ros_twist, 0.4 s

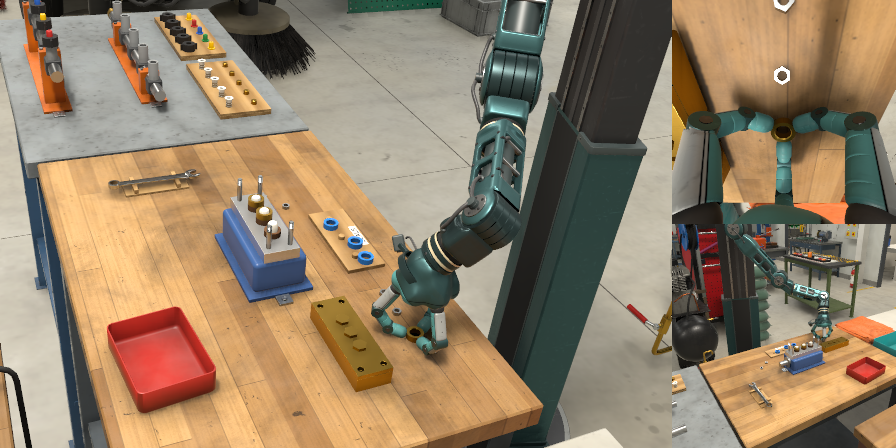R 294 429 -3, 1 0 -100, -98 22 -1, 25, tips 0 -22 136, 17 10 136, -18 10 136. Base. Camera 582 1321 807, -14 -82 -55, -99 10 9

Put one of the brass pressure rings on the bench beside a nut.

twist: {linear: {x: 0.000, y: 0.000, z: 0.000}, angular: {x: 0.00, y: 0.00, z: 0.00}}
gripper: {position: 0.033}
thumb: {thumb_x: 0.000, thumb_y: -0.004, thumb_z: 0.000}
index: {index_x: 0.007, index_y: 0.003, index_z: 0.000}
middle: {middle_x: -0.006, middle_y: 0.003, middle_z: 0.000}
cmd_vel: {linear: {x: 0.000, y: 0.000}, angular: {z: 0.000}}
